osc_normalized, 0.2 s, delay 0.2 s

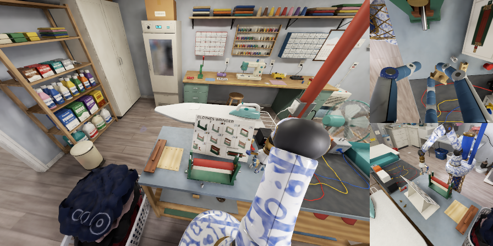R 476 -207 967, 2 0 -100, 82 -57 2, 35, tips 0 -33 147, 19 10 152, -20 10 152. Base. Camera 25 163 1625, 77 11 -63, 14 -99 0

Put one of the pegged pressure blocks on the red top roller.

[-0.061, 0.238, 0.233, 0.008, 0.003, 0.334, 0.72, 0.000, 0.000, 0.000, 0.000, 0.000, 0.000, 0.000, 0.000, 0.000, 0.000, 0.000, 0.000]
